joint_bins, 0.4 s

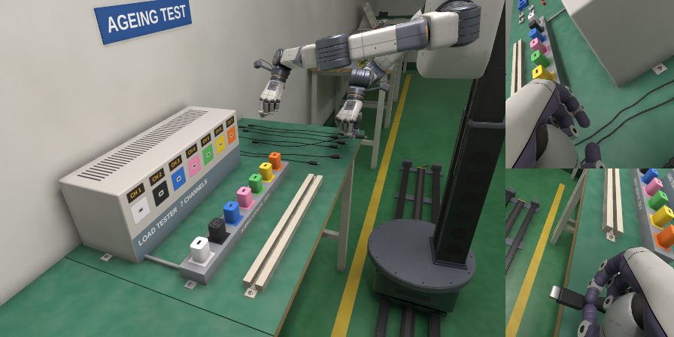R joints 40 8 -78 106 37 -67 20, 327 171 70, -11 4 -99, 35 93 0, 0, tips 17 38 107, 20 52 108, 7 44 66, -10 42 58, -22 40 53. L joints 81 17 -98 68 56 -100 138, 656 173 138, 12 -1 -99, -11 -99 0, 9, tips 17 -30 106, 18 -64 108, 6 -43 74, -10 -40 66, -21 -39 60. Torso joints 756. Base. Camera 273 1365 608, 31 -82 -49, -94 -32 -7

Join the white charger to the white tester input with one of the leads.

123 127 126 139 115 120 143 0 128 130 127 129 126 127 128 128 128 128 128 128 128 128 128 108 103 119 91 121 148 132 25 128 128 128 128 128 128 128 128 128 128 128 128 128 128 128 127 128 128 128
